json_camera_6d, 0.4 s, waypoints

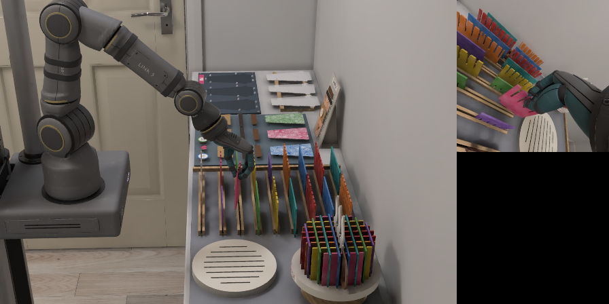R 24 48 1674, 0 87 49, 99 8 -14, 0, tips 12 32 104, 18 44 105, 3 45 104. Base. Camera 1811, 0 -87 -49
{"arm": {"position": [0.024, 0.048, 1.674], "rotation": [0.161, -0.482, 0.861, 0.987, 0.079, -0.141], "gripper": 0.000, "thumb": [0.012, 0.032, 0.104], "index": [0.018, 0.044, 0.105], "middle": [0.003, 0.045, 0.104]}, "base": [0.000, 0.000, 0.000]}

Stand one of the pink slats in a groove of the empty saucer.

{"arm": {"position": [0.020, 0.039, 1.633], "rotation": [0.523, -0.418, 0.742, 0.852, 0.254, -0.457], "gripper": 0.000, "thumb": [0.013, 0.044, 0.101], "index": [0.018, 0.038, 0.103], "middle": [0.004, 0.041, 0.102]}, "base": [0.000, 0.000, 0.000]}
